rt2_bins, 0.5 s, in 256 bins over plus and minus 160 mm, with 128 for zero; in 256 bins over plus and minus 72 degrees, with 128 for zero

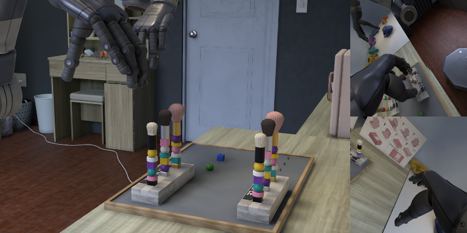R 460 -244 1098, 0 0 -100, 100 0 0, 96, tips 15 -12 123, 21 106 124, 4 106 125, -13 107 122, -28 104 102. L 338 154 1065, 0 0 -100, 3 100 0, 42, tips 14 -18 124, 24 -75 126, 6 -75 125, -10 -40 66, -22 -39 59. Base. Camera 822 -856 1198, -37 90 -22, 92 38 1

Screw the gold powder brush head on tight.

1 128 128 128 128 128 128 0 128 128 128 128 128 128 128 128 128 128 128 128 128 128 128 128 128 128 128 128 128 144 128 128 128 128 128 128 128 128 128 128 128 128 128 128 128 128 128 128
